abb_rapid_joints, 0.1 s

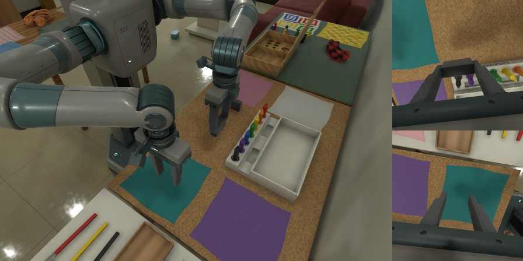R joints 122 55 -120 100 -74 84 -52, 590 -392 167, 0 0 -100, -100 -1 0, 50. L joints 102 -3 -92 72 -78 91 75, 608 -138 168, 0 0 -100, 0 100 0, 69. Torso joints 574. Base. Camera 822 -605 711, -36 55 -76, 83 55 0
T_ROB_R: MoveAbsJ [121.7,55.5,-120.1,99.9,-73.5,84.0,-51.8], vmax, fine, tool0;
T_ROB_R: g_MoveTo 49.7;
T_ROB_L: MoveAbsJ [101.6,-3.2,-91.6,72.1,-78.3,91.1,75.3], vmax, fine, tool0;
T_ROB_L: g_MoveTo 69.3;
Set_torso [573.7];
Set_base [0.0,0.0,0.0];

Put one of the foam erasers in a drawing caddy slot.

T_ROB_R: MoveAbsJ [121.8,55.6,-120.1,100.0,-73.6,84.1,-51.8], vmax, fine, tool0;
T_ROB_L: MoveAbsJ [101.7,-3.3,-91.6,72.2,-78.3,91.2,75.5], vmax, fine, tool0;
T_ROB_L: g_MoveTo 65.8;
Set_base [44.5,16.4,0.0];
